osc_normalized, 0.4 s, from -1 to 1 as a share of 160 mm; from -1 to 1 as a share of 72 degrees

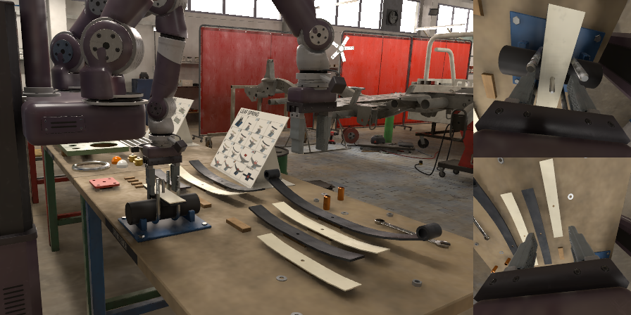R 413 -386 275, 1 0 -100, -100 -1 -1, 58. L 236 3 105, 0 0 -100, -100 0 0, 58. Base. Camera -170 -1039 425, 51 83 -20, 85 -52 2

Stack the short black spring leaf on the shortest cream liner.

[0.000, 0.000, 0.000, 0.000, 0.000, 0.000, -0.23, 0.073, 0.077, 0.396, 0.000, 0.000, 0.000, -0.24, 0.000, 0.000, 0.000]
